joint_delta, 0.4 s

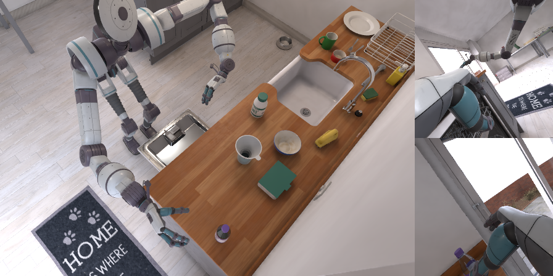R joints 82 30 -14 77 39 -38 67, 1055 -343 951, 68 66 -30, 73 -65 22, 111, tips 21 -8 153, 30 124 155, 5 124 155. L joints 69 93 -70 120 -6 37 65, 502 305 673, 21 -54 -81, -27 77 -58, 62, tips 21 -17 154, 30 -99 155, 5 -99 154. Torso joints 381. Base. Camera 1260 -493 2147, -33 36 -87, 67 74 5

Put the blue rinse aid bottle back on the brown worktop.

R487572491548563494425501t500500500i500500500m500500500 L500499500499498500502501t500500500m500500500 B500500500
